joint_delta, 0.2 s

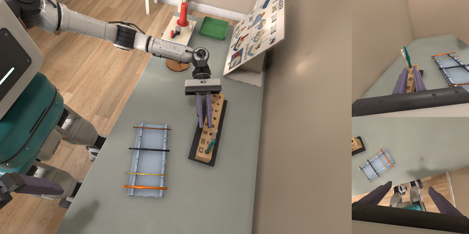R joints 118 67 -84 137 -60 97 -75, 280 -221 254, 4 9 -99, -52 -85 -10, 128. L joints 48 32 -36 55 -63 70 92, 623 146 102, 25 -92 -31, -97 -24 -7, 19. Torso joints 344. Base. Camera 542 -174 678, -4 49 -87, 98 20 7

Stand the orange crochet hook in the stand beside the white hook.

L530502467533462516498500 B500500500
